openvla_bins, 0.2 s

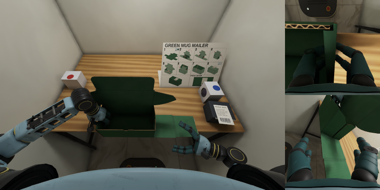R 180 208 522, -87 -23 43, 20 -97 -11, 112, tips 19 -66 131, 19 67 130, -19 67 130, -19 -67 130. L -210 144 571, 7 58 81, -100 4 5, 2, tips 18 11 129, 19 -7 130, -19 -7 130, -19 11 130. Base. Head 0 54. Camera 1387, 0 -58 -81

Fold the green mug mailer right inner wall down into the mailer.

138 144 131 163 155 125 255 128 128 128 128 128 128 128 128 128 128 128 128 128 128 128 128 128 128 0 128 128 128 128 128 128 128 128 128 128 128 128 128 128 128 128 128
